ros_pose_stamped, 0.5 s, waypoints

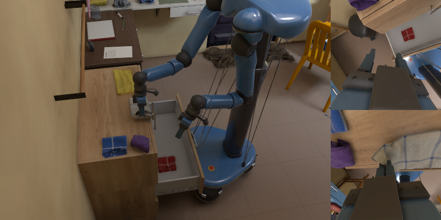R 552 95 867, 1 20 -98, 1 -98 -20, 9. L 366 286 879, 35 0 -94, -54 -82 -20, 60. Base. Camera 643 1333 2124, -13 -70 -71, -98 17 1
right_pose: {position: {x: 0.5521, y: 0.0945, z: 0.8667}, orientation: {x: -0.995, y: -0.002, z: -0.007, w: 0.101}}
right_gripper: {position: 0.0087}
left_pose: {position: {x: 0.3664, y: 0.2855, z: 0.8790}, orientation: {x: -0.939, y: 0.295, z: -0.167, w: 0.054}}
left_gripper: {position: 0.0597}
base: {forward: 0.0000, left: 0.0000, turn_left: 0.000}

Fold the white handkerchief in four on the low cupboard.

right_pose: {position: {x: 0.5537, y: 0.0560, z: 0.8851}, orientation: {x: -0.983, y: -0.003, z: -0.018, w: 0.182}}
right_gripper: {position: 0.0055}
left_pose: {position: {x: 0.3663, y: 0.2857, z: 0.8781}, orientation: {x: -0.937, y: 0.301, z: -0.169, w: 0.057}}
base: {forward: 0.0001, left: 0.0000, turn_left: 0.000}
